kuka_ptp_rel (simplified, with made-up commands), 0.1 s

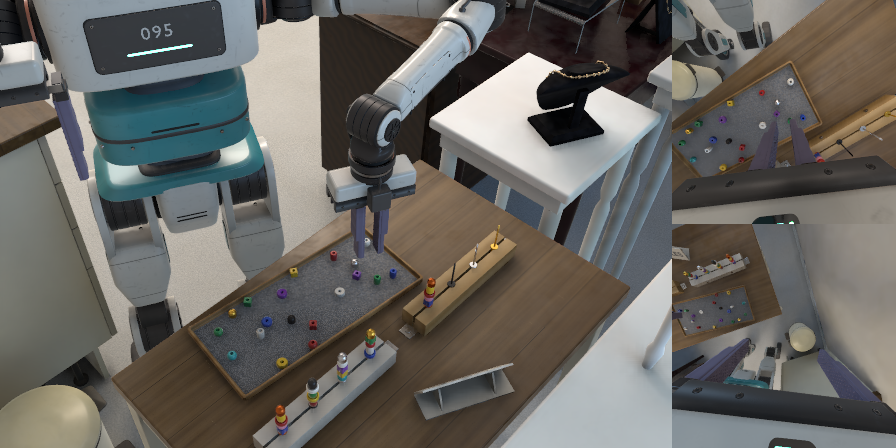R joints 142 36 -114 89 -50 101 -132, 426 -200 384, 0 0 -100, 0 -100 0, 128. L joints 101 59 -108 117 -89 80 -122, 404 260 89, 1 0 -100, -2 100 0, 22. Torso joints 390. Camera 1153 -35 966, -66 21 -72, 30 95 0

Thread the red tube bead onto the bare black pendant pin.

L: PTP_REL {A1 -1.45, A2 -0.52, A3 -0.59, A4 2.65, A5 -1.99, A6 -1.10, A7 6.78}
